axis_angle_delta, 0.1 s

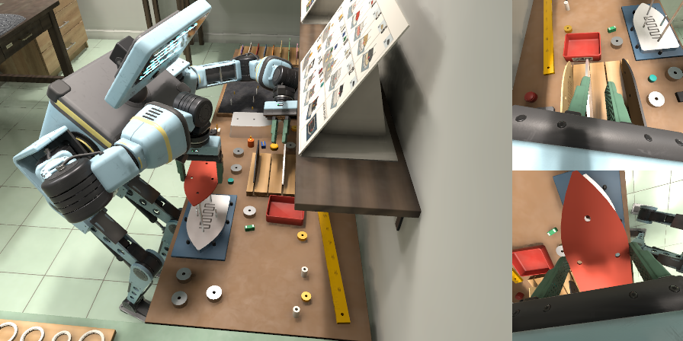R 420 -110 179, 0 0 -100, -95 -30 0, 89. L 531 182 138, 19 -76 -62, -97 -7 -21, 24. Base. Camera 865 -768 862, -31 70 -65, 92 39 -1

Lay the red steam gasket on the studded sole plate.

right position: 0.0 0.0 0.0; rotation: 0.48 -0.32 0.81 0.1; gripper: 7.7
left position: 0.8 2.3 -1.2; rotation: -0.13 0.67 0.73 14.3
base: 0.0 0.0 0.0
